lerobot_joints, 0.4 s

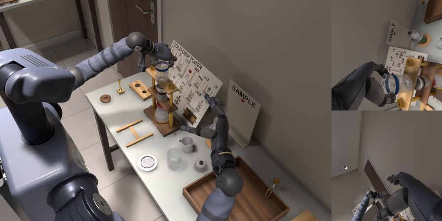R joints 28 31 -5 116 108 -51 28, 469 -98 570, -24 97 -5, 87 24 43, 96, tips 15 -12 123, 21 106 124, 4 106 125, -13 107 122, -28 104 102. L joints 45 46 -24 101 38 -83 -13, 622 365 377, 22 43 -88, -89 46 0, 53, tips 16 -12 124, 24 -80 125, 7 -80 125, -10 -43 56, -22 -42 51. Torso joints 831. Base. Camera 70 -591 1251, 35 59 -73, 86 -51 0
{"right_j1.pos": 27.8, "right_j2.pos": 30.9, "right_j3.pos": -4.9, "right_j4.pos": 116.4, "right_j5.pos": 108.3, "right_j6.pos": -50.6, "right_j7.pos": 28.0, "right_grip.pos": 100, "right_thumb_x.pos": 14.9, "right_thumb_y.pos": -12.0, "right_thumb_z.pos": 123.1, "right_index_x.pos": 21.1, "right_index_y.pos": 105.7, "right_index_z.pos": 124.2, "right_middle_x.pos": 3.9, "right_middle_y.pos": 106.3, "right_middle_z.pos": 125.3, "right_ring_x.pos": -12.5, "right_ring_y.pos": 106.7, "right_ring_z.pos": 121.6, "right_little_x.pos": -28.1, "right_little_y.pos": 104.4, "right_little_z.pos": 102.2, "left_j1.pos": 45.2, "left_j2.pos": 45.7, "left_j3.pos": -23.7, "left_j4.pos": 101.1, "left_j5.pos": 37.8, "left_j6.pos": -83.1, "left_j7.pos": -13.4, "left_grip.pos": 55, "left_thumb_x.pos": 15.9, "left_thumb_y.pos": -12.4, "left_thumb_z.pos": 124.3, "left_index_x.pos": 24.1, "left_index_y.pos": -80.2, "left_index_z.pos": 125.4, "left_middle_x.pos": 6.6, "left_middle_y.pos": -80.0, "left_middle_z.pos": 125.3, "left_ring_x.pos": -9.9, "left_ring_y.pos": -43.2, "left_ring_z.pos": 55.8, "left_little_x.pos": -21.8, "left_little_y.pos": -42.1, "left_little_z.pos": 50.8, "t1.pos": 831.2, "forward.pos": 0.0, "left.pos": 0.0, "turn_left.pos": 0.0}

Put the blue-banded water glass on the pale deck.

{"right_j1.pos": 27.9, "right_j2.pos": 30.9, "right_j3.pos": -4.9, "right_j4.pos": 116.3, "right_j5.pos": 108.3, "right_j6.pos": -50.6, "right_j7.pos": 27.9, "right_grip.pos": 100, "right_thumb_x.pos": 14.9, "right_thumb_y.pos": -12.0, "right_thumb_z.pos": 123.1, "right_index_x.pos": 21.1, "right_index_y.pos": 105.6, "right_index_z.pos": 124.3, "right_middle_x.pos": 3.9, "right_middle_y.pos": 106.3, "right_middle_z.pos": 125.3, "right_ring_x.pos": -12.6, "right_ring_y.pos": 106.7, "right_ring_z.pos": 121.6, "right_little_x.pos": -28.1, "right_little_y.pos": 104.3, "right_little_z.pos": 102.2, "left_j1.pos": 44.3, "left_j2.pos": 45.8, "left_j3.pos": -23.7, "left_j4.pos": 101.1, "left_j5.pos": 37.5, "left_j6.pos": -82.2, "left_j7.pos": -13.3, "left_grip.pos": 39, "left_thumb_x.pos": 17.2, "left_thumb_y.pos": -34.8, "left_thumb_z.pos": 120.4, "left_index_x.pos": 22.9, "left_index_y.pos": -69.6, "left_index_z.pos": 123.7, "left_middle_x.pos": 6.3, "left_middle_y.pos": -67.3, "left_middle_z.pos": 122.3, "left_ring_x.pos": -10.0, "left_ring_y.pos": -43.4, "left_ring_z.pos": 55.6, "left_little_x.pos": -21.5, "left_little_y.pos": -42.1, "left_little_z.pos": 50.7, "t1.pos": 831.2, "forward.pos": 0.0, "left.pos": 0.0, "turn_left.pos": 0.0}
